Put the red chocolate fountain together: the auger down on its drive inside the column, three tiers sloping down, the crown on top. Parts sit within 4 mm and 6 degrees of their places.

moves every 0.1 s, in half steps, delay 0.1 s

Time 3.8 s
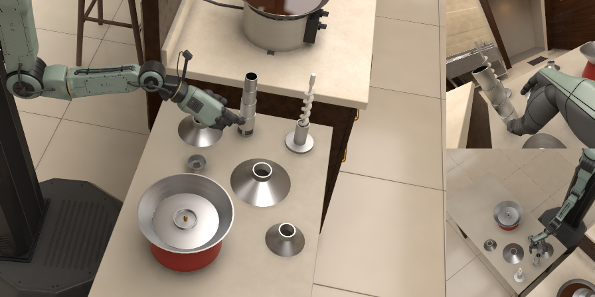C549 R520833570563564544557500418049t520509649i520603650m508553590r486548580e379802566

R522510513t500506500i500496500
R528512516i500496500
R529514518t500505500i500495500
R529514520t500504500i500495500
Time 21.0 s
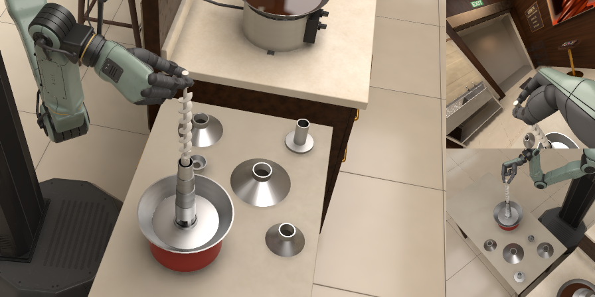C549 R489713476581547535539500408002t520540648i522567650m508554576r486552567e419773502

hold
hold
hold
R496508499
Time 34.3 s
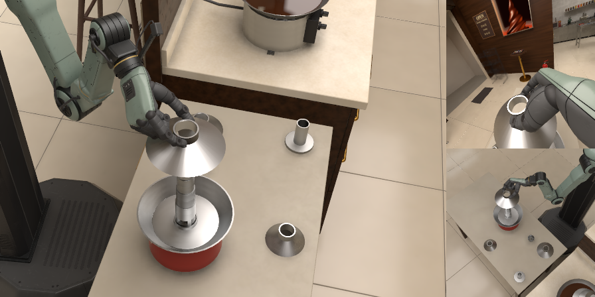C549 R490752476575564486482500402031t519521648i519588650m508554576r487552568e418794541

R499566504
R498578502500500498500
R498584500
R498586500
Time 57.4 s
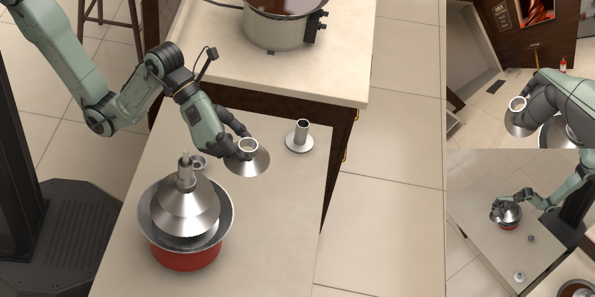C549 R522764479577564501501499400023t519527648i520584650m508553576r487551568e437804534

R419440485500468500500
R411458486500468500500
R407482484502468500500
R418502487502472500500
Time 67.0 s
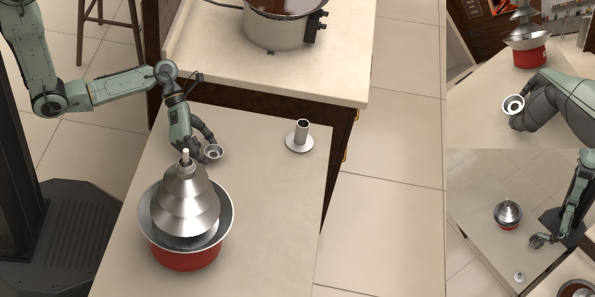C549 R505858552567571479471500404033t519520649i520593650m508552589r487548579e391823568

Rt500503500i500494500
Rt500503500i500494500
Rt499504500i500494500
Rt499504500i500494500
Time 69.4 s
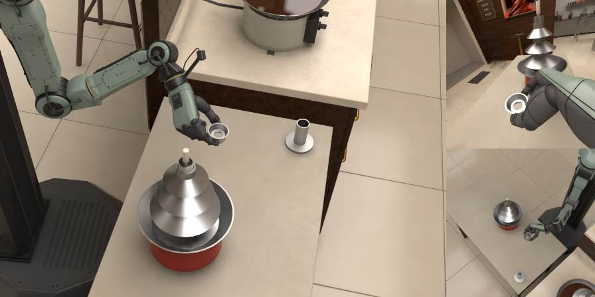C549 R509819536569571490486500401023t520526649i520582650m508554576r487551568e396822567

R504414443500486498500
R504414443498486498500
R505414445498484500500
R506414443500484500500
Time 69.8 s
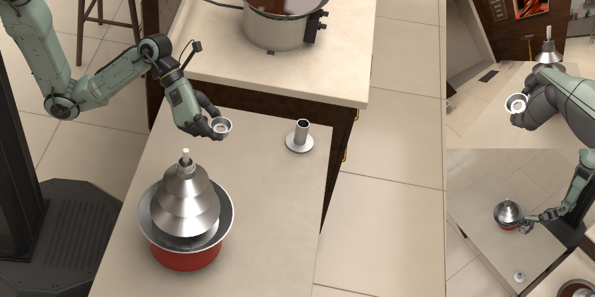C549 R510802525571571498496500400023t520526649i520582650m508554576r487551568e403821565

R506414443500486498500
R506416441498486498500
R506416439498484500500
R503418435500482500500
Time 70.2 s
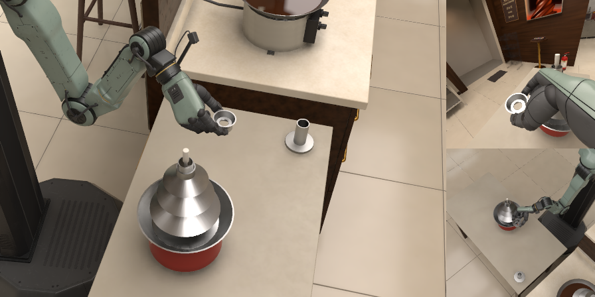C549 R512781511570571507510500401023t520526649i520582650m508554576r487551568e424815551

R499424432500482500500
R490430425500482500500
R479438420500480500500
R463454418500480498500
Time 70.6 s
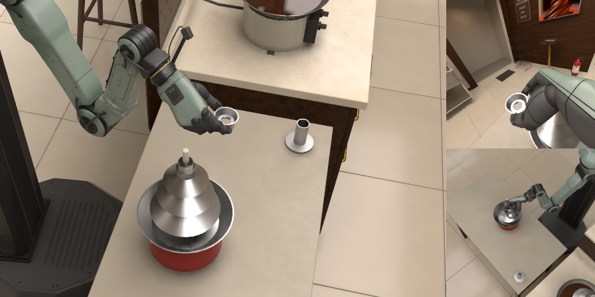C549 R511766498569571516523500403023t520526649i520582650m508554576r487551568e432807537

R447470420500482498500
R434488432500484500500
R428500447500488500500
R439506464500492500500
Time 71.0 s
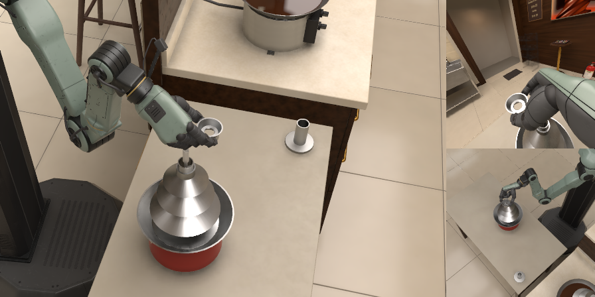C549 R500759481566571526536500407023t520526649i520582650m508554576r487551568e427801519

R457504478500494500500
R476502489
R492500497
R498500500
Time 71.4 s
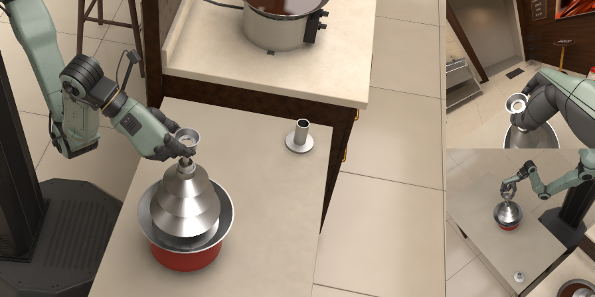C549 R490760475565571529541500409023t520526649i520582650m508554576r487551568e420802514

hold
hold
R498516500502498498500
R498534500501498496500
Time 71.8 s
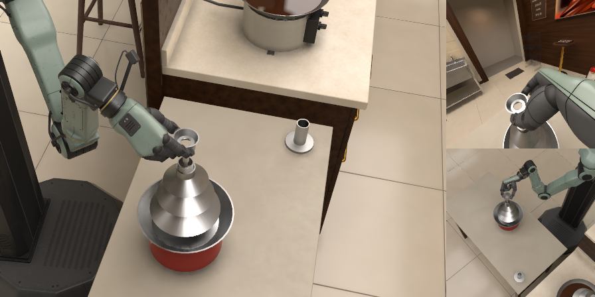C549 R490762475565570529541500409023t520526649i520582650m508554576r487551568e418803515

R498546502501500496500
R500548502
R500544500t503515497i502486497
R500538500
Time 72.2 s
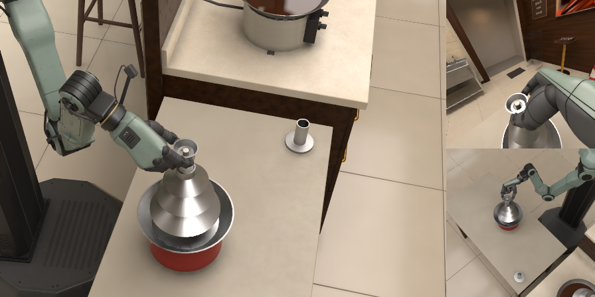C549 R490771476566569530541500409023t520526649i520582650m508554576r487551568e414808521

R500530500
R500522500
R500512500
R500506500
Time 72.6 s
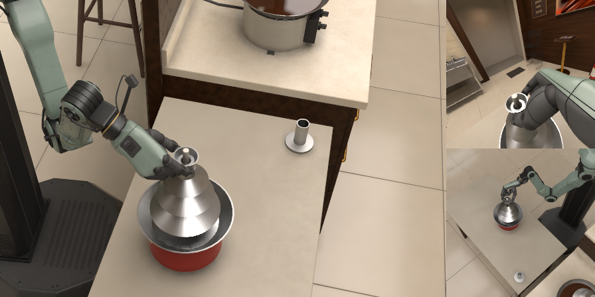C549 R490777476566569530541500409023t521526648i520583650m508554576r487551568e411811526

Rt500514497
hold
hold
R500502502t501507499i501493499
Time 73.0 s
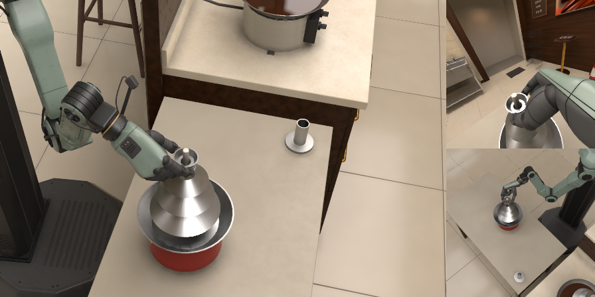C549 R490777475566569530541500409023t520526648i520583650m508554576r487551568e411811527

Rt501500500i500499500
R500502500t501499500i500501500
R500502500
Rt500499500i500501500
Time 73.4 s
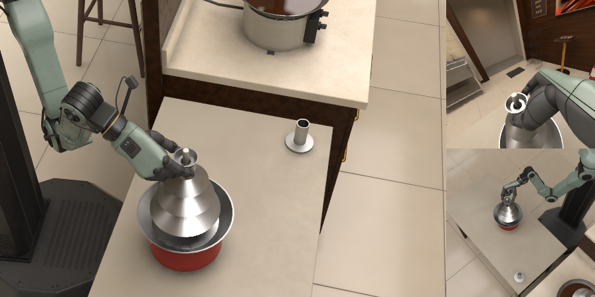C549 R490778476566569530541500409026t521524649i520584650m508554576r487551568e411812527

hold
Rt500495500i500505500m500500501r500500501
R496500499t499492500i500510500m500499506r500498505
R485498494t499490500i500512500m500500507r500499506
R470494488t499490500i500511500m500500507r500499506
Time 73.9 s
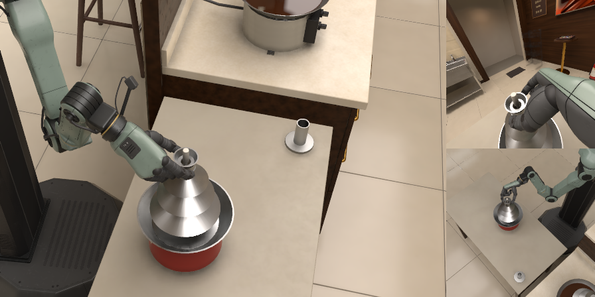C549 R489778475566569530541500409035t520518649i520592650m508553580r487550571e410812527

R453490480t500490500i500510500m500500507r500499506
R440484474t500492500i500508500m500499506r500499505
R431474469t500496500r500499504
R429466467
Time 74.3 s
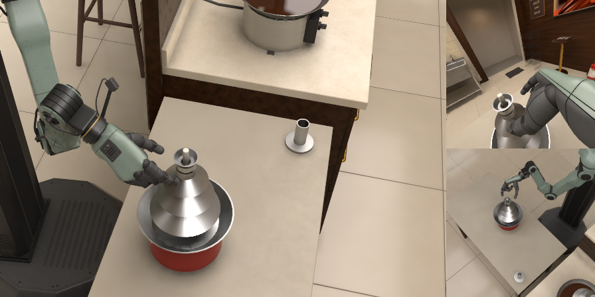C549 R478775471566569530541500409053t520506649i520605650m508552588r487549578e407811523

R433462469
R442466474
R455474480
R472482488
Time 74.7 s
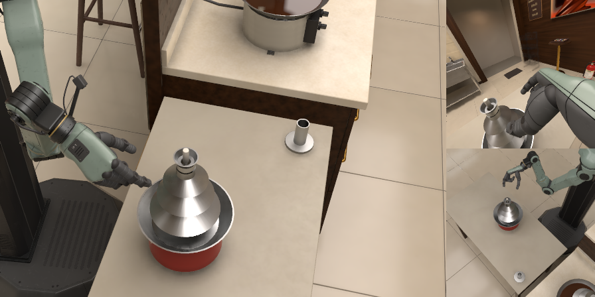C549 R464767464566569530541500409054t520506649i520606650m508552589r487548580e401807514

R487492496
hold
hold
hold
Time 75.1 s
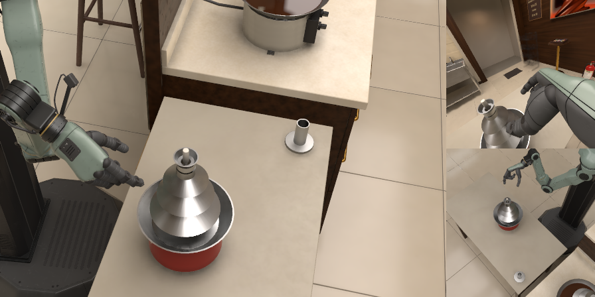C549 R461766463566569530541500409054t520506649i520606650m508552589r487548580e399805511

hold
hold
hold
hold
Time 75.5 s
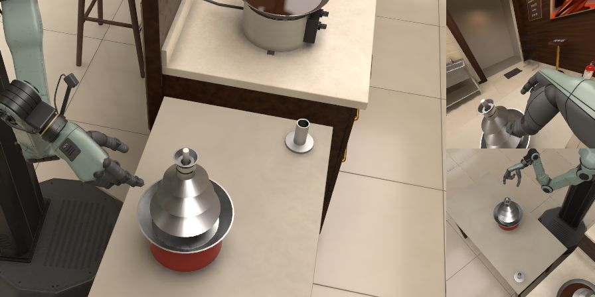C549 R461766463566569530541500409054t520506649i520606650m508552589r487548580e399805511

hold
hold
hold
hold
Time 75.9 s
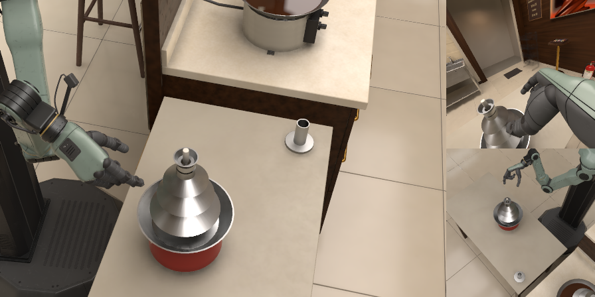C549 R461766463566569530541500409054t520506649i520606650m508552589r487548580e399805511

done
